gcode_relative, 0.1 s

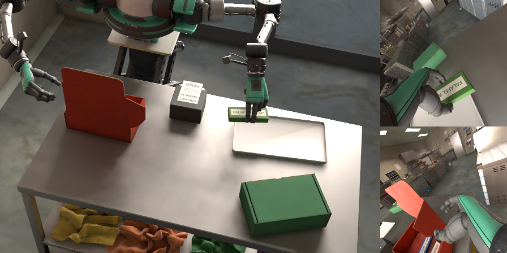R 573 -136 169, -11 90 -42, 99 12 0, 53, tips 15 13 124, 24 81 126, 6 81 125, -9 40 66, -21 40 60. L 434 530 126, -1 1 -100, -96 -28 0, 53, tips 15 -12 124, 24 -80 125, 7 -81 125, -10 -43 56, -22 -42 51. Base. Camera 1796 602 1474, -67 -14 -73, -25 97 5

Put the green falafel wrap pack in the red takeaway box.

T1 G91 G1 X0.0 Y0.0 Z0.0 A0.0 B0.0 C0.0 S52.3
T2 G91 G1 X2.0 Y-9.0 Z-0.6 A-0.3 B-0.2 C-3.8 S38.5
